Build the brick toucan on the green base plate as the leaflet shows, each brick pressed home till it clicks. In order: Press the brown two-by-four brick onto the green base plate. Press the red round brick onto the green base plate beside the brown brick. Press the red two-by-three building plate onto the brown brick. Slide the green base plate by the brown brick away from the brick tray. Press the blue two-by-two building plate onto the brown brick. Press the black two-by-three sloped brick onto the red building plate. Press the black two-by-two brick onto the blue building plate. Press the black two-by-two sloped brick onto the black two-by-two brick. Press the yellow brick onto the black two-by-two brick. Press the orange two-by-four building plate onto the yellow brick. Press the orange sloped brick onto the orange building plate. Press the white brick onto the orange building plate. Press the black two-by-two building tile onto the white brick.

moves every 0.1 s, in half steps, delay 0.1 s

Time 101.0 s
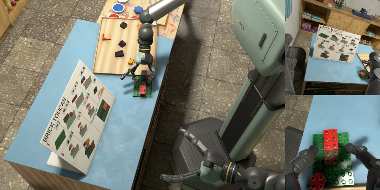C558 R510829478495574433400496503046t500467645i523602629m500530646r477600631e574744555 L534725337412525540534473590126t500576645i523426647m500426647r477426647e655747332

hold
R502514501r500501499
R502530501
R502536501
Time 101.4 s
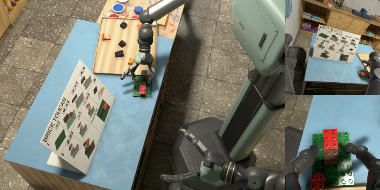C558 R510831478495574433400496503046t500467645i523602629m500531646r477603629e574744554 L534725337412525540534473590126t500576645i523426647m500426647r477426647e655747332

R502534501
R502528501
R501518503
R502508501
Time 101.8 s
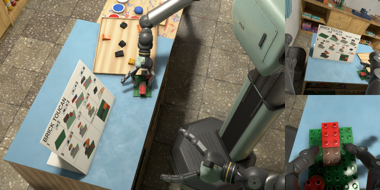C558 R510838478495574433400496503046t500467645i523602629m500531646r477603629e573747550 L534725337412525540534473590126t500576645i523426647m500426647r477426647e655747332

hold
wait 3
Rt500502500m500499500
Rt500505500m500496500
Rt500505500
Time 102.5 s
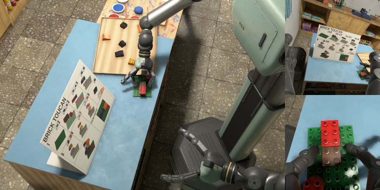C558 R510839478495574433400496503045t500467645i523602629m500531646r477603629e572747550 L534725337412525540534473590126t500576645i523426647m500426647r477426647e655747332

Rt500505500m500496500
Rt500505500m500496500
Rt500505500m500496500
Rt500505500m500496500
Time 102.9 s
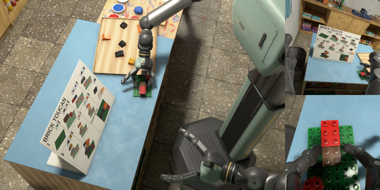C558 R510839478495574433400496503035t500473645i523602629m500526646r477603629e572747550 L534725337412525540534473590126t500576645i523426647m500426647r477426647e655747332

Rt500505500m500496501
Rt500505500m500496501
Rt500504499i500500501m500494499r500499501
Rt500512496i500498502m500482493r500495504
Rt500519492i500494505m500471486r500494505
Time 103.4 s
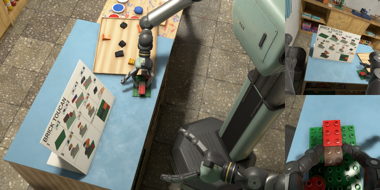C558 R510839478495574433400496503028t500477646i523602629m500523647r477603629e572747550 L534725337412525540534473590126t500576645i523426647m500426647r477426647e655747332

R501498498t500521491i500494505m500469485r500494505
R498498489t500522491i500494505m500468485r500494505
R494498476500502500500i500494505r500494505
R490498464i500493505r500493505
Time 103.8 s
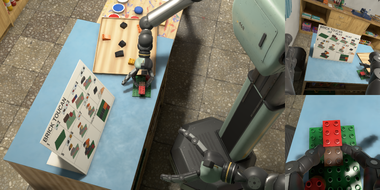C558 R509839477495574433400496503025t500478645i523597634m500521646r477596634e572747549 L534725337412525540534473590126t500576645i523426647m500426647r477426647e655747332

R489498455500502500500i500493505r500493505
R485498445500504500500i500493504
R481498433500504500500i500493504r500496503
R477498420502506501500i500493504r500498501
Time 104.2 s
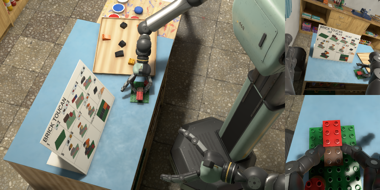C558 R507839467494574433400496505025t500478645i523589639m500521646r477589640e570751544 L534725337412525540534473590126t500576645i523426647m500426647r477426647e655747332

R474498411502506501500i500493504r500499500
R475498409499506502500i500494503r500501499
R474498411499506502500
R477498420500506500500
